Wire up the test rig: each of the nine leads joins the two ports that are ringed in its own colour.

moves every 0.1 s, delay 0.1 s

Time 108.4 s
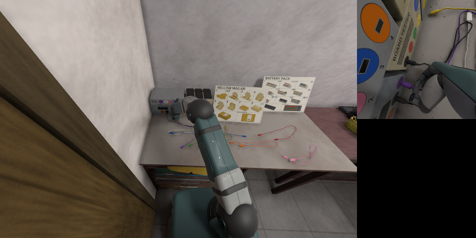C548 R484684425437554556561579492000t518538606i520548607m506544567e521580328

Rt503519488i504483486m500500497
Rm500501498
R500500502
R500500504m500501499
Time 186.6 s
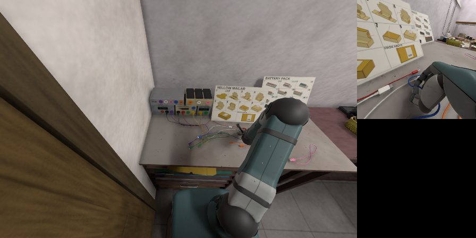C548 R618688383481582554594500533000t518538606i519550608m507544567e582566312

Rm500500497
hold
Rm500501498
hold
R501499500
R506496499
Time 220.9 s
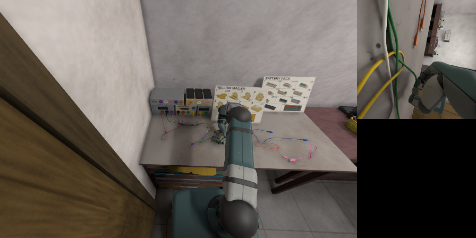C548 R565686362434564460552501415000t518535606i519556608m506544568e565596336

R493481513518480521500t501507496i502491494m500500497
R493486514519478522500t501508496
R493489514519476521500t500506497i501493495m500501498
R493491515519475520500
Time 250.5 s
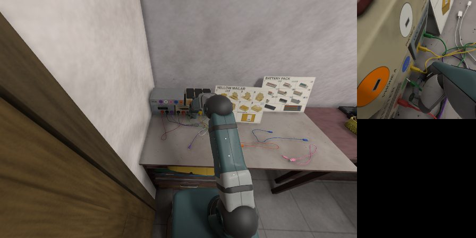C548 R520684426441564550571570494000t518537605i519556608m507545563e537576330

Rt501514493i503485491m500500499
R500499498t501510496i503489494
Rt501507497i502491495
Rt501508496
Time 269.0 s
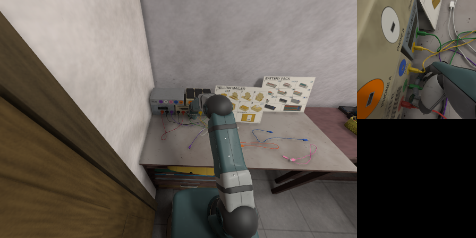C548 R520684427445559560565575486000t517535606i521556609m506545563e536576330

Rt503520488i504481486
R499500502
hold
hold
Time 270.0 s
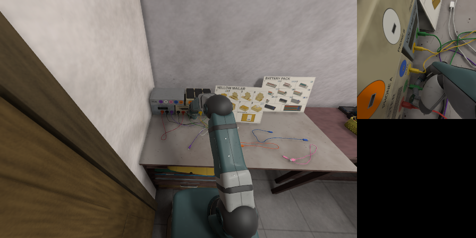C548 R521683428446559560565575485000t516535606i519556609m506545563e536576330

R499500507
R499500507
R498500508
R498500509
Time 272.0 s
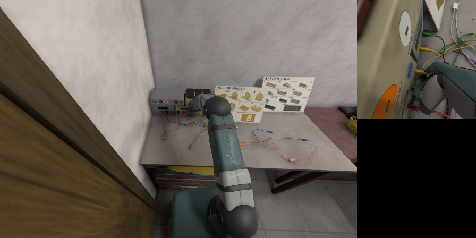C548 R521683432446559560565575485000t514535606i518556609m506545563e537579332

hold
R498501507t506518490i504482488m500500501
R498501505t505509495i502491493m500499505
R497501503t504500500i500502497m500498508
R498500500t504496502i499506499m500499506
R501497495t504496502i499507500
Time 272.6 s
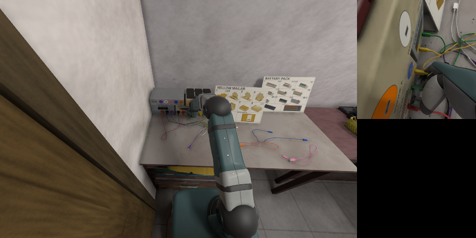C548 R521683431446558561564575485000t514535606i519556608m506544567e537579332

R504493486499499499500t503494500i499508501m500500502
R507485472496498499500i499506500m500500502
R510479457493497498500t500498499i500503500m500500502
R511476448490495497500t499500500i500499500m500500503
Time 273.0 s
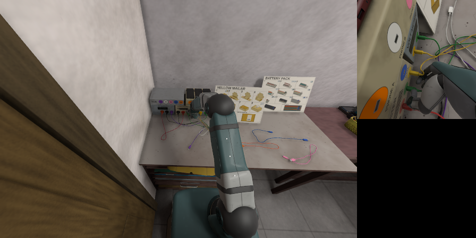C548 R523681425446560559565574484010t518529607i517565608m506543571e538573327

R512477445488492496500t499501500
R522481448488489495500
R535485453490487494500
R546491461492485494500
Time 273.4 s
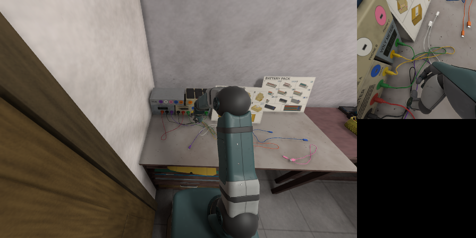C548 R529672404444570545571568481010t517529607i517565608m506543574e541558316

R553496468494485495500
R558499473496485495500
R560501476498485495500
R561502479499485495500
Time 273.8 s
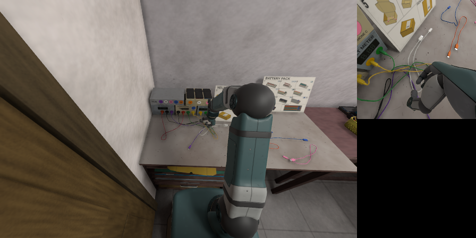C548 R549670389443577527579561491009t517529607i517565608m506543574e550552309

R562503481499486495500
R562503483499486495500
R562504483499486495500
R562505483500486495500
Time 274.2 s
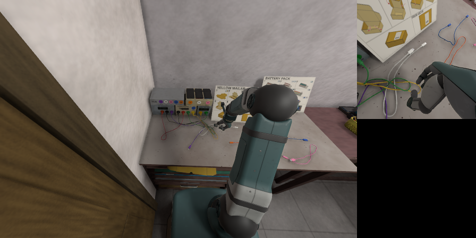C548 R573671381444581514583556507009t517529607i517564608m507543574e560552306

R561505482501486494500
R560506480501487493500
R560505479502487493500
R560506477502487492500
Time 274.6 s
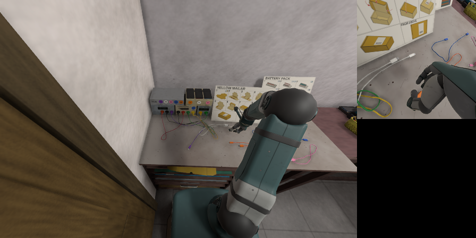C548 R598673373449586504584549524009t517529607i517564608m506543574e570554304

R559506476502488491500
R558506475502488490500
R558506474501488489500
R557507473501489488500
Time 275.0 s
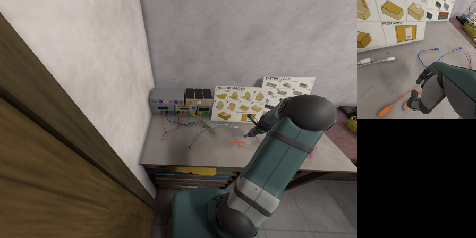C548 R622676364460591498584538539009t517529607i517564608m506543574e580556301

R556507472501489487500
R556507471500489486500
R555507471500490486500
R555507470499490485500
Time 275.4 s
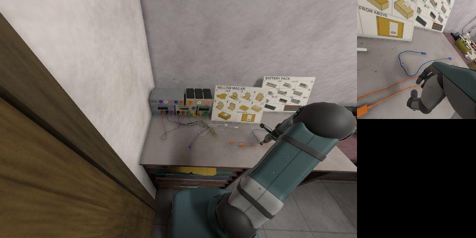C548 R645679353477597494582523553009t517529607i517564608m506543574e589559296

R554508469499491484500
R551508469498492483500
R547507472498493484500
R536505478498494488500
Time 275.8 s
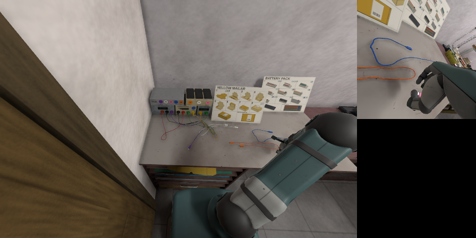C548 R665681342496599491578509562009t517529607i517564608m506543574e598563292

R523504485498496492500
R511501492
R504500496
R501500499500500499500
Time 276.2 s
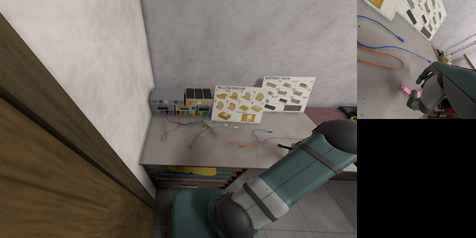C548 R678683334512599488574499567009t517529607i517564608m506543574e602566289

hold
hold
R500508500t500498500i500502500
R500517500
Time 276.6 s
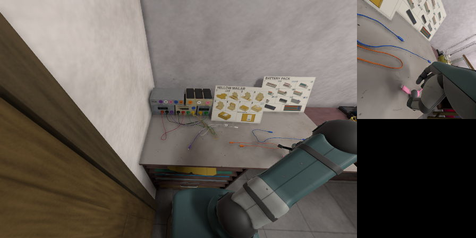C548 R679683334513598488574499567009t517529607i517564608m506543574e602566289

R500522500
R500521500t500505500i500495500
R499514500
R499507500i500495500
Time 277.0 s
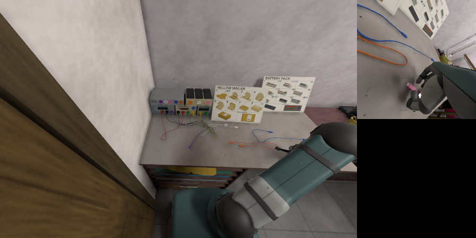C548 R679691334513598488574499567011t517528607i517565608m506543574e605570291

Ri501495500
R499501500i500495500
R499501501t500501500i500495500
Rt500498500i500499500
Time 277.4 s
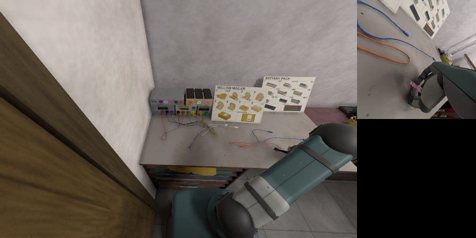C548 R679693334513598488574499567003t517533607i518559608m507543574e606571291

R499501500t501501498i501498498m500500499
Rt501504497i501496497m500500497
Rt501506497i501495497
Rm500500497
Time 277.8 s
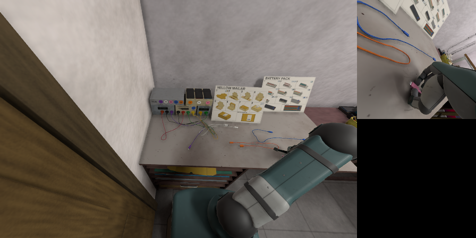C548 R679693334513598488574499567003t518532606i519558607m507543574e606571292

Rt500505498i501494498m500500497
R499500499499499499500m500500497
R496498496497495497500t500503499i501495498m500500497
R492498492494490494500m500500497
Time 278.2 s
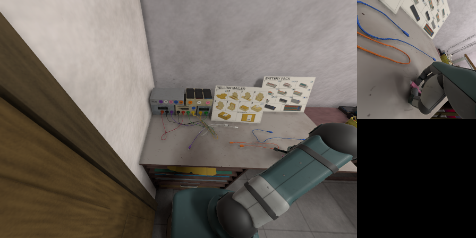C548 R678693334513598488573499568001t518534606i519558608m507543569e606571292

R488498488491484489500m500500497
R484499486489481485500t500501500i500497499m500500497
R481499486489480482500i500498499m500501498
R479500488490481480500m500501501
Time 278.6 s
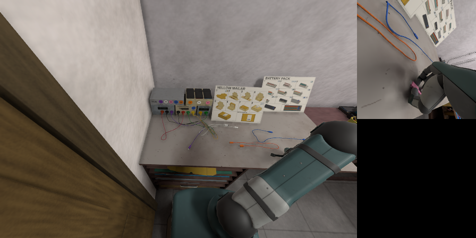C548 R674692330530594481558498581001t518534606i519558608m507543566e603568290

R476501489491482479500
R477500491493485480500m500500502
R481500493495489483500
R487501496496493488500m500500501
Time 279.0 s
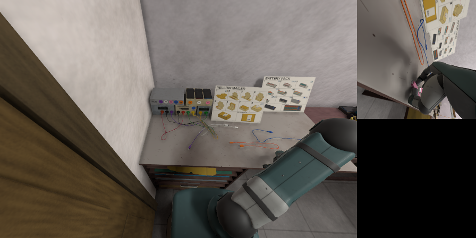C548 R666691325560578481535495594002t518534606i518558608m507544566e602566291

R493501498498496494500t500503499i501496498
hold
Rm500500499
hold
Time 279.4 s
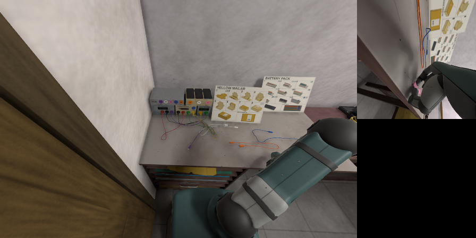C548 R663691324569570484528495596002t518534606i519557608m507544567e602567292

Rt500502499
Rt500501499i500498499
Rt500499500i500501500m500500501
Rt500497501i500503500
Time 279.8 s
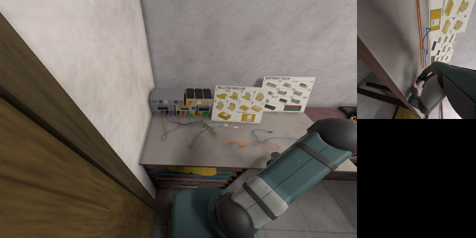C548 R663691324569571484528495596002t518534606i519557608m507544566e602567292

Rt500495501i500504500
Rt500493500i499508499m500500502
Rt500497500i499506500m500500504
Rt500499499m500500505
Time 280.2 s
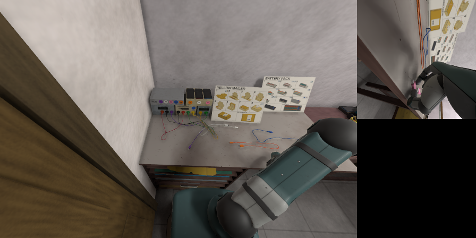C548 R663691324569571484528495596007t518530607i519561608m507544567e602567292

Rm500500505
hold
hold
R499494500
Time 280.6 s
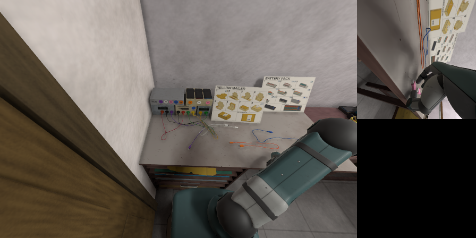C548 R663691324569571484528495596012t518528606i518566608m507544573e602567292

R497485500
R493479501500499500500
R488480502500498500500
R489486502
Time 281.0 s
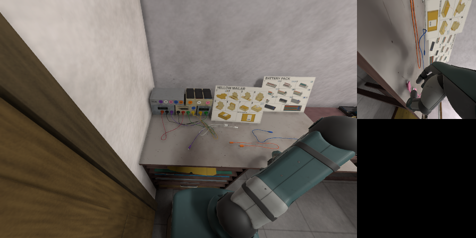C548 R662686325569571484528495596012t518528606i518566608m507544574e599563291

hold
hold
hold
hold
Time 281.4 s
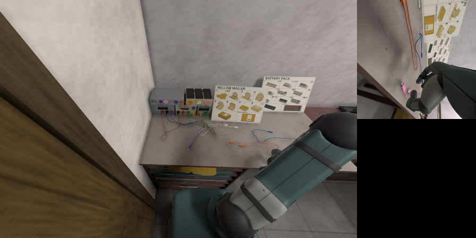C548 R659682325569571485526495596012t518528606i518566608m507544574e596560290

B500500498
B500500493
B500500486
B500500478
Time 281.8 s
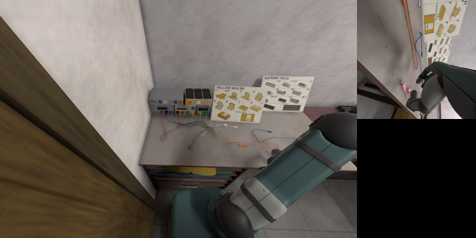C548 R659682325569571485526495596012t518528606i518566608m507544574e595560290

B500500471
R500500499 B500500464
B500500457
B500500451
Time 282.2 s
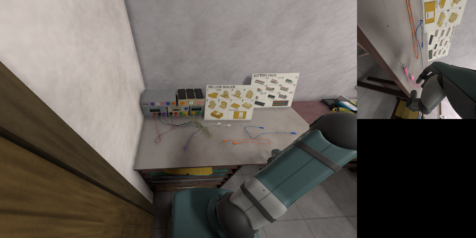C548 R659682325569571485526495596012t518528606i518566608m507544574e595560291

B500500445
B500500439
B500500434
R501500499 B500500429
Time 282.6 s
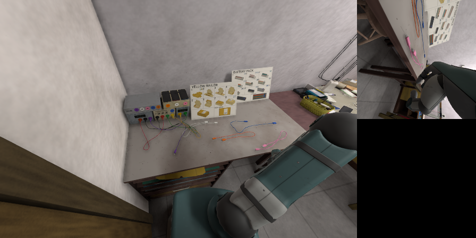C548 R659682325569571485526495596012t518528606i518566608m507544574e595560291

B500500425
B500500421
B500500418
B500500415
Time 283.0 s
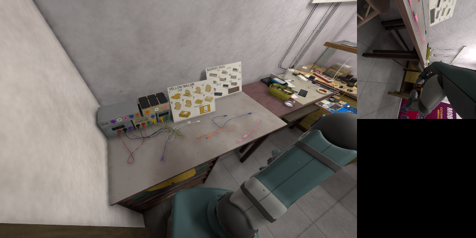C548 R660682325569571485526495596012t518528606i518566608m507544574e594560291

B500500413
B500500411
B500500410
B500500410
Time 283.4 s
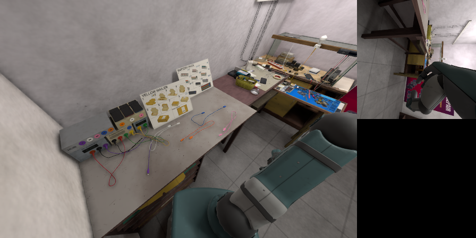C548 R660682325569571485526495596012t518528606i518566608m507544574e594560291

B500500410
B500500410
B500500412
B500500414
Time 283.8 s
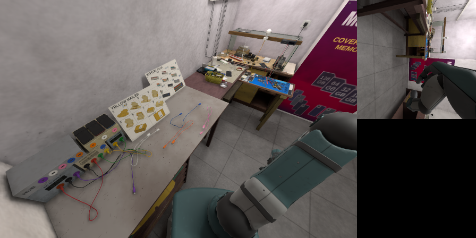C548 R660682325569571485526495596012t518528606i518566608m507544574e594560291

B500500417
B500500420
B500500424
B500500429
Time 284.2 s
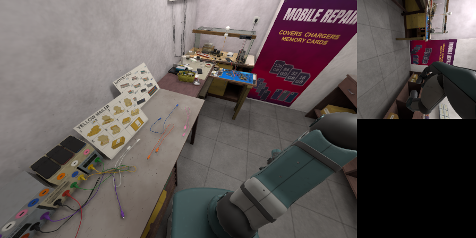C548 R659682325569571485526495596012t518528606i518566608m507544574e594560291

B500500433
B500500439
B500500444
R500500500 B500500450
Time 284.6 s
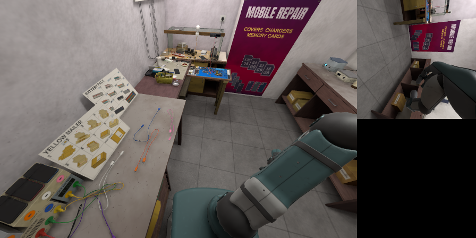C548 R659682325569571485526495596012t518528606i518566608m507544574e595560291

B500500456
B500500463
R499499500 B500500471
B500500478
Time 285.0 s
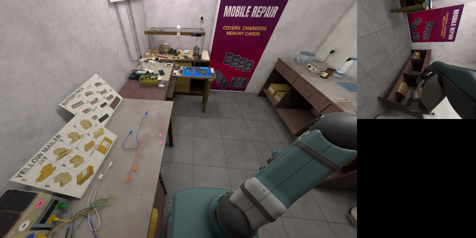C548 R659682325569571485526495596012t518528606i518566608m507544574e595560290

R500500501 B500500485
R500500501 B500500492
B502500497
B509500500
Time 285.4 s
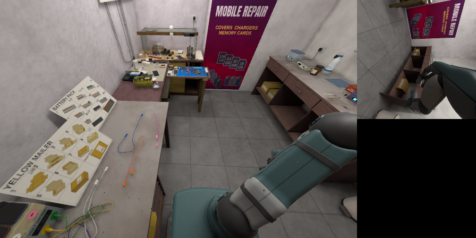C548 R659682325569571485526495596012t518528606i518566608m507544574e596560290

B518500500
B528500501
R500501501 B537500500
B546500500
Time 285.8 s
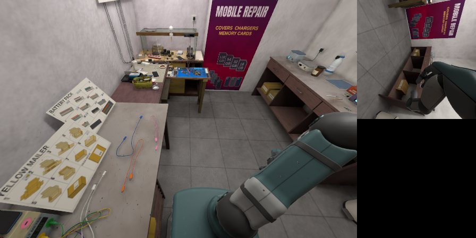C548 R659682325569571485526495596012t518528606i518566608m507544574e595560288

B553500500
B559500501
B564500500
B569500500
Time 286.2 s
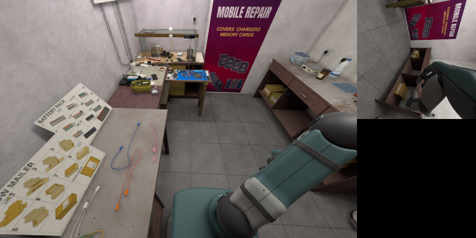C548 R659682325569571485526495596012t518528606i518566608m507544574e596560287

B572500500
B574500500
B575500500
B574500500
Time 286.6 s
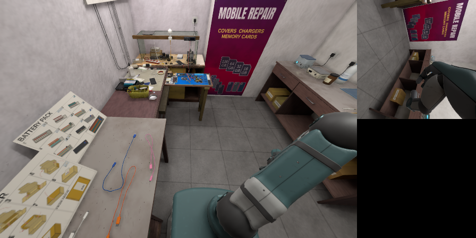C548 R659682325569571485526495596012t518528606i518566608m507544574e595560286

B572500500
B569500500
B565500500
B559500500
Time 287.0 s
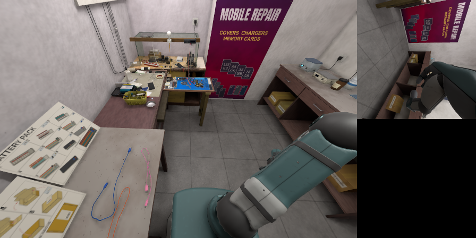C548 R659682325569571485526495596012t518528606i518566608m507544574e595560286

B553500500
B545500500
B537500500
B529500500
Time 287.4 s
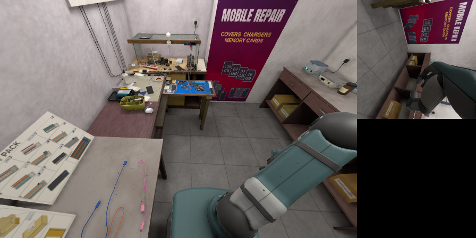C548 R659682325569571485526495596012t518528606i518566608m507544574e596560287

B520500500
B510500500
B502500502
B499500507
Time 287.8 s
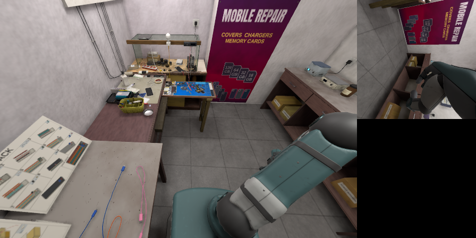C548 R659682325569571485526495596012t518528606i518566608m507544574e596560289

B499500515
B500500523
R499500501 B500500530
B500500536
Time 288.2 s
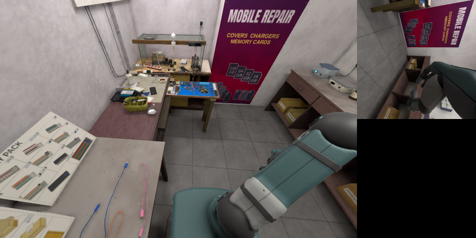C548 R659682325569571485526495596012t518528606i518566608m507544574e596560290

B500500543
B500500549
R500500501 B500500555
B500500560
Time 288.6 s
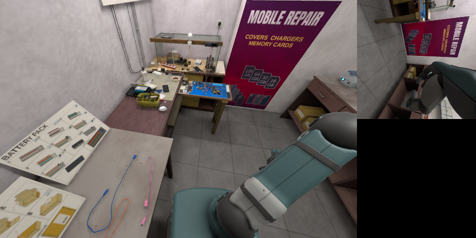C548 R659682325569571485526495596012t518528606i518566608m507544574e596560289

B500500566
B500500571
R499500500 B500500575
B500500579
